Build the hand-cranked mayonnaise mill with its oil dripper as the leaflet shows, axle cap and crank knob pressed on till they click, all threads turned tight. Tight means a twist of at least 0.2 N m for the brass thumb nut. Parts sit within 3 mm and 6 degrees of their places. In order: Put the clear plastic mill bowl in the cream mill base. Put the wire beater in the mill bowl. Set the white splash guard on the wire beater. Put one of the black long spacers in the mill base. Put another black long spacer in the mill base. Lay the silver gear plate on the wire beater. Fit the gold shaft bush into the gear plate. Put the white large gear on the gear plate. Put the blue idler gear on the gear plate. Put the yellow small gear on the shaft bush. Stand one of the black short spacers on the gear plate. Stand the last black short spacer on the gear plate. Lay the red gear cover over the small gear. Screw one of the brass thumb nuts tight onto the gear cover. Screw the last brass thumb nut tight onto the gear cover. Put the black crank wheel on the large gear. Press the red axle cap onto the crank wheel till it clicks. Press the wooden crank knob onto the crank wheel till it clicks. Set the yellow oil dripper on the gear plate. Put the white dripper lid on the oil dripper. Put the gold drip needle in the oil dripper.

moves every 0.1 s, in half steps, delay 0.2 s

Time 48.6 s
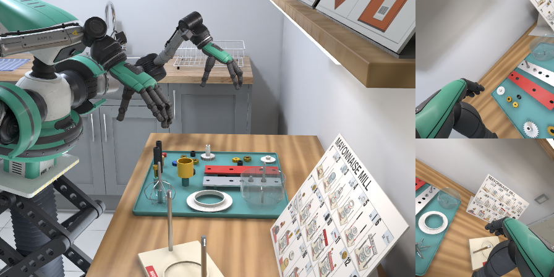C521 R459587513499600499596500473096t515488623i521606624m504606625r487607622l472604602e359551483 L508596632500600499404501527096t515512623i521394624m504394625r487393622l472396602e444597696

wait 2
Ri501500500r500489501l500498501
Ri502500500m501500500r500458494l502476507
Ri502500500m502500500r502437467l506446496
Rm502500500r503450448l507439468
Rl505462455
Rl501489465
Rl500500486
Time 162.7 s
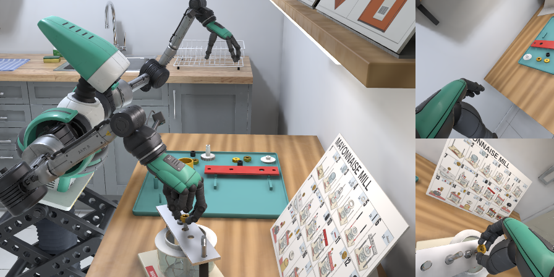C521 R484622462499600501595501469012t515532624i524560625m506559625r490543556l478542551e392619487 L511588707500600500408500540096t515512623i521394624m504394625r487393622l472396602e444608727

R499510499
R499508501
R499506501t500509498
hold
hold
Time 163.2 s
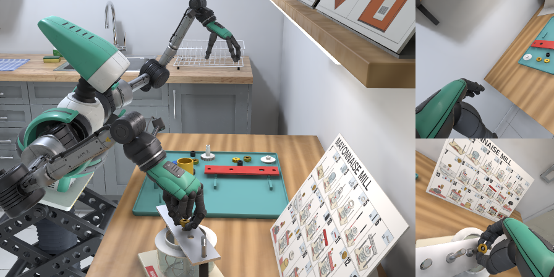C521 R483625462499600501595501468012t516533624i524560625m506559625r490543556l478542551e391620487 L512588707500600500408500540096t515512623i521394624m504394625r487393622l472396602e444608727

Ri499494498m501495498
Rt500506498i499496499m500497499
Rt500502500i500499500m500499500
Rt500499500i500501500m499501500
Rt500499500i500501500m500501500
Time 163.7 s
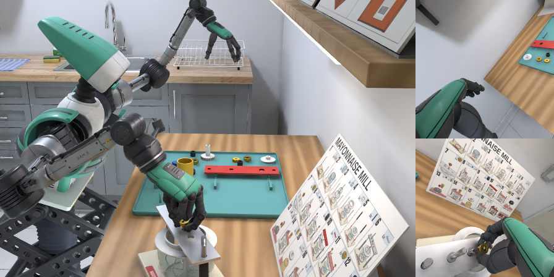C521 R483626462499600501595501468010t515534624i524558625m506559625r490543556l478542551e391620487 L512588707500600500408500540096t515512623i521394624m504394625r487393622l472396602e444608727

Rt500498500i500502500m500502500
Rt500498500i500503500m500503500
Rt500495500i500507500m500507500r500499501l500499501
Rt500495500i500507500m500507500r500500503l500500503
Rt500496500r500500504l500499504
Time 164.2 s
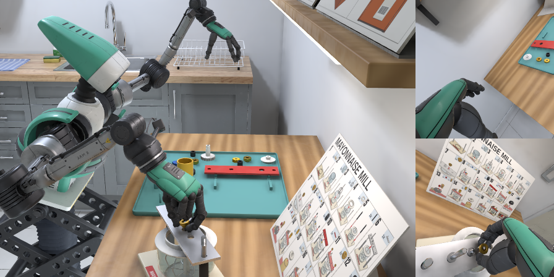C521 R483626462499600501595501468015t515531624i524561625m506562625r490543556l478542551e391620487 L512588706500600500408500540096t515512623i521394624m504394625r487393622l472396602e444608727

Rr500499503l501498506
Rt500498500i500501500m501501500r500497504
Rr500498504l500500502
Rr500499505l500500502
Rr500500502
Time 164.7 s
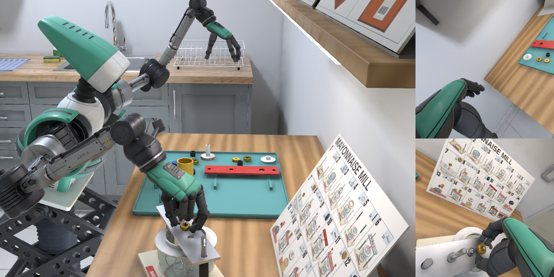C521 R483626462499600501595501468027t515526624i524568625m506568625r490542561l478540557e391620487 L512588706500600500408500540096t515512623i521394624m504394625r487393622l472396602e444608727

Rr500500502
Rm500499500
R501500499499500499500
R501498499497500497500
hold
hold
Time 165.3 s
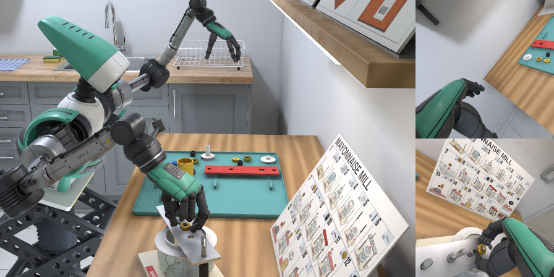C521 R484626462500600501595501469028t515525624i524568625m507568625r490540566l478540559e391620487 L512588707500600500408500540096t515512623i521394624m504394625r487393622l472396602e444608727

Rm500501500
hold
Rt500502500i500498500m500497500
Rt500504500i500496500m500495500
R500500500i500496500m500495500
Rt500504500i500496500m500495500
Rt500503500i500496500m500495500
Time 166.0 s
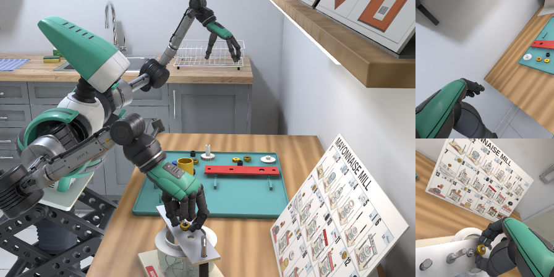C521 R484626462500600500595500468023t515527624i524566625m507565625r490540566l478540559e390620487 L512588706500600500408500540096t515512623i521394624m504394625r487393622l472396602e444608727

Rt500503500i500496500m500495500
Rt500503500i500495500m500497500
Rt500499500i500495500m500500499
Rt500501500i499500500m500498499
Rt501506498i499499499m499496498r500500499l501500499
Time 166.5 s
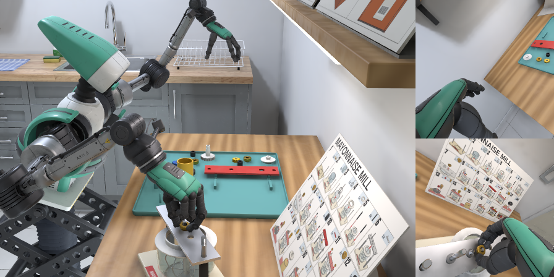C521 R484626462500600500595500468015t515530624i524560626m507560626r490540566l478540559e390620487 L512588706500600500408500540096t515512623i521394624m504394625r487393622l472396602e444608727

Rt501510498i499498499m499495499r500500497l501500497
hold
Rr500500497
Rt500507498i499496499m500495498r500500497l501500498
Rl501501498
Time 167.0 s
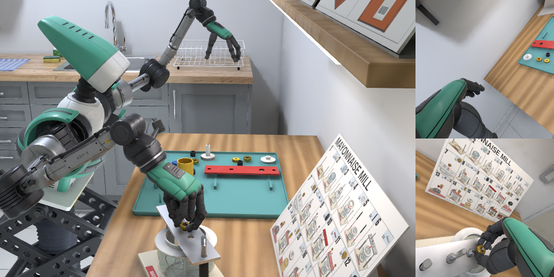C521 R484626462500600500595500468013t515532624i524560626m506559626r490540563l479540557e390620487 L512588706500600500408500540096t515512623i521394624m504394625r487393622l472396602e444608727

Rr500500497l500500498
Rt500508498r500501497l500500498
R500498500l500500498
R500492500r500501498l500501498
R500484500
Rt499509498r500501498l500501498
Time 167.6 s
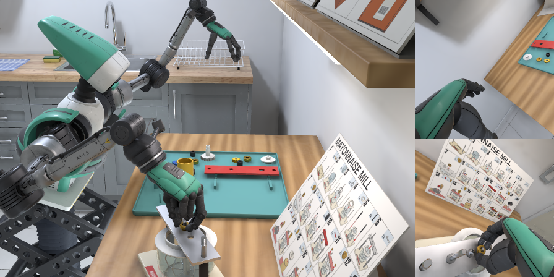C521 R484626462500600500595500468013t515531624i523560626m506559626r490540559l479540553e390620487 L512588707500600500408500540096t515512623i521394624m504394625r487393622l472396602e444608727

Ri500496498
Rt499509497i500495498m500495498r500501499l500501499
Rt500509497r499502499
R497498500t500510497i499496499m500494498
R499496501497500500500t501510497
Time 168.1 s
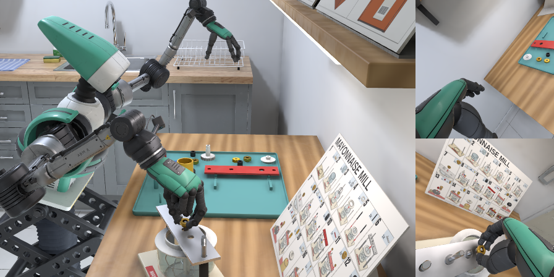C521 R484624462500600500595500468013t514532624i524559625m506559626r490542556l478542551e391619487 L512588707500600500408500540096t515512623i521394624m504394625r487393622l472396602e444608727

R500492503494500500500m500494497
R500490503494500500500
R500492503496500498500
R500496503
R499498501
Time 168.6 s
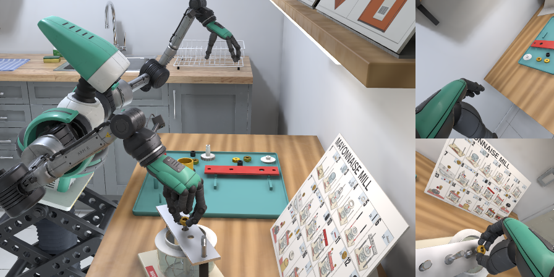C521 R484623462500600497595499469012t515532624i524559625m506559625r490543556l478542551e391619487 L512588707500600500408500540096t515512623i521394624m504394625r487393622l472396602e444608727

hold
hold
R499506501
R499512501
R499514501
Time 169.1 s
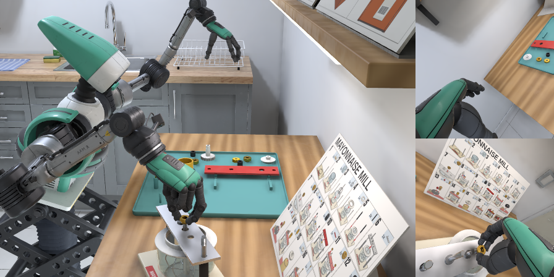C521 R484622462501600496595498469012t515532624i524559625m506559625r490543556l478542551e391619487 L512588706500600500408500540096t515512623i521394624m504394625r487393622l472396602e444608727

R500510500
R499508499
R499510499
hold
hold
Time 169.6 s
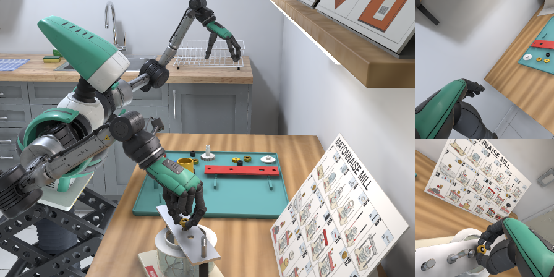C521 R483625462501600496595497469012t515532624i524559625m506559625r490543556l478542551e390620487 L511588707500600500408500540096t515512623i521394624m504394625r487393622l472396602e444608727

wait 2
R501506499
R500506500
Rt500510497i499495498m500496499
R499506501
R497506500
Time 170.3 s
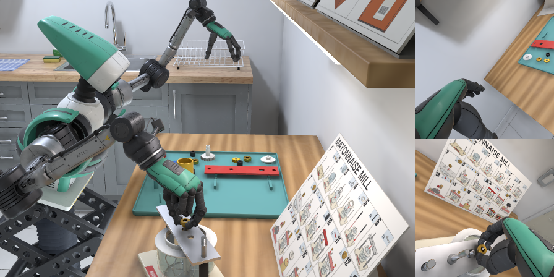C521 R484625462501600496595497469012t515532624i524559625m506558625r490543556l478542551e389620487 L511588707500600500408500540096t515512623i521394624m504394625r487393622l472396602e444608727

R496506498
hold
R497506497
R499506496
R502506496
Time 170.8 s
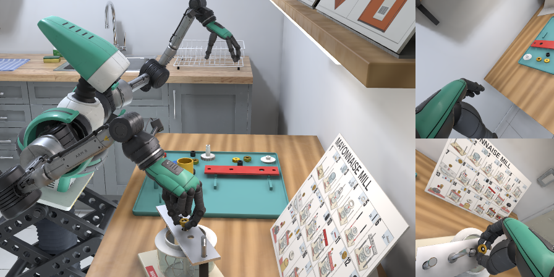C521 R483625462502600496595497469012t514532624i524559625m506559625r490543556l478542551e389620487 L511588707500600500408500540096t515512623i521394624m504394625r487393622l472396602e444608727

hold
hold
R499506501
hold
hold
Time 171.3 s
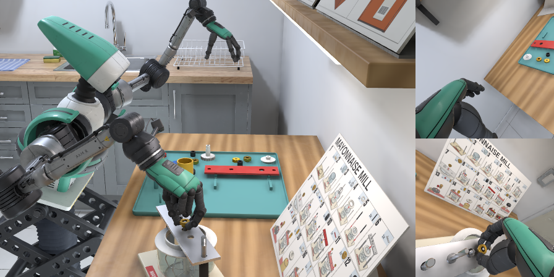C521 R483625462501600496595497469012t514532624i524559625m506559625r490543556l478542551e389620487 L511588707500600500408500540096t515512623i521394624m504394625r487393622l472396602e444608727

hold
Rt500505499i499497499m500497499
Rt501500500i500499500m500499500
Rt500499500i500501500m500501500
Rt500499500i500502500m500502500
Rt500499500i500503500m500503500
R500498500t500498500i500503500m500503500
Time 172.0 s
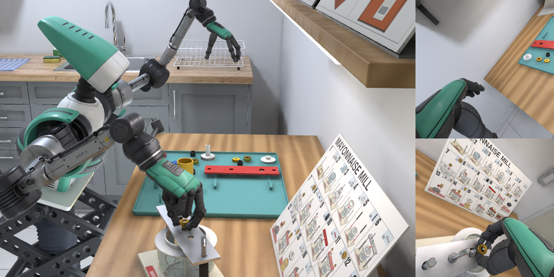C521 R483626462501600496595498468015t515530624i524560625m506560626r490543556l478542551e389620487 L512588707500600500408500540096t515512623i521394624m504394625r487393622l472396602e444608727

Rt500494500i500506500m500508500r500498504l501498502
Rt500495500r500499504l500499503
Rt500497500i500504500r500498507l501498506
Rl500499504
Rt501500500r500500503
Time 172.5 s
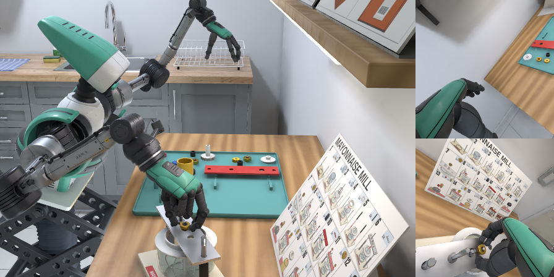C521 R483626462501600496595498468028t514525624i524567625m506568626r490542559l478541553e389620487 L512588707500600500408500540096t515512623i521394624m504394625r487393622l472396602e444608727

Rr500500502l500500502
Rr500500502
hold
Rr500500502l501500501
R499500499501500501500
R502498496507500502500
R502498496l500500501
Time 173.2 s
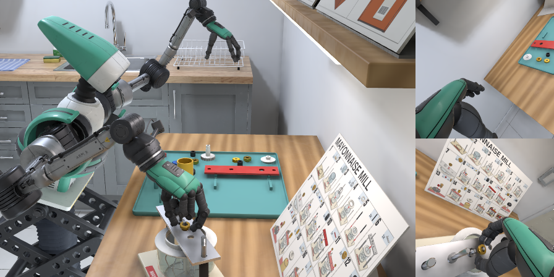C521 R483626462501600496595498469029t515525624i524568625m506569626r490541566l479540559e389620487 L512588706500600500408500540096t515512623i521394624m504394625r487393622l472396602e444608727

hold
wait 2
Rt500504500i500496500m500494499
hold
Rt500504500m500495500
Rt500503500i500496500m500496500
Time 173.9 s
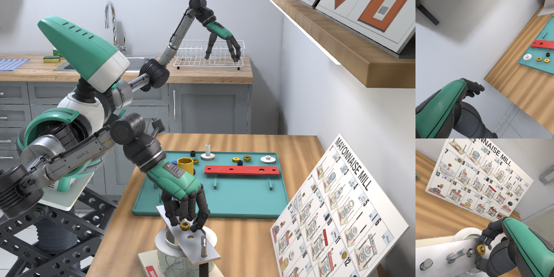C521 R484626462500600499595500468027t515526624i524567625m506568625r490541566l478539560e390620487 L512588707500600500408500540096t515512623i521394624m504394625r487393622l472396602e444608727

Rt500503500m500496500
Rt500503500i500496500m500495500
Rt500504500i500496500m500495500
Rt500499500i500496500m500501500
R500500500t500502499i499500500m500499499
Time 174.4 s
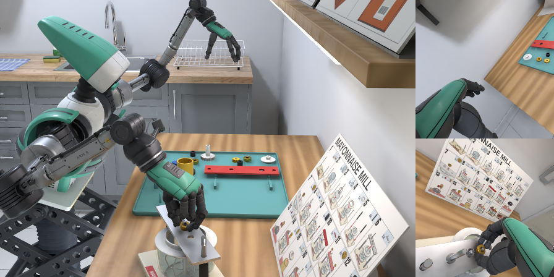C521 R484626462500600499595500468016t515530624i524561625m506560625r490541566l478539560e390620487 L512588707500600500408500540096t515512623i521394624m504394625r487393622l472396602e444608727

Rt500507498i499499499m500497498r500500498l501500499
Rt500509498i499498499m500495498r500500497l501500497
hold
Ri499497499r500500497l501500497
Rr500500497
